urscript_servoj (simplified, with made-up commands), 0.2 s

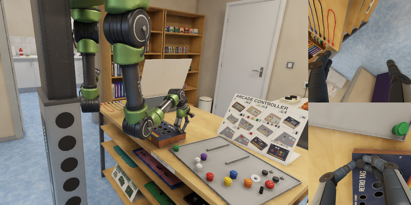R joints -22 5 102 -10 -68 -165, 527 -57 874, 0 0 -100, -99 -13 0, 15, tips 0 -16 144, 12 15 146, -12 16 146. L joints 69 -9 126 -30 -114 -46, 166 595 941, 16 53 -83, -85 -36 -39, 126, tips 0 75 145, 12 -74 147, -12 -74 147. Torso joints 665. Base. Camera -236 -837 1366, 55 78 -29, 82 -57 4
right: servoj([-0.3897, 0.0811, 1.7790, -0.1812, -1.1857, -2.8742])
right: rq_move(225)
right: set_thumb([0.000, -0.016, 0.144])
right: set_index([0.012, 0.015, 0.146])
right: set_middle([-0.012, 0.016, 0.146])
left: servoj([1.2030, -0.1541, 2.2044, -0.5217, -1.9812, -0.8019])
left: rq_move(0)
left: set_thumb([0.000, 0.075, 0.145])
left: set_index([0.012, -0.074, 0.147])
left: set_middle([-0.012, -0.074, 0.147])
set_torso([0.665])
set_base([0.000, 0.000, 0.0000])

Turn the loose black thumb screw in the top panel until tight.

right: servoj([-0.4526, 0.1208, 1.7288, -0.4817, -1.3415, -2.3794])
right: rq_move(255)
right: set_thumb([0.000, 0.000, 0.137])
right: set_index([0.012, 0.002, 0.141])
right: set_middle([-0.012, 0.002, 0.141])
set_base([0.000, 0.000, 0.0004])
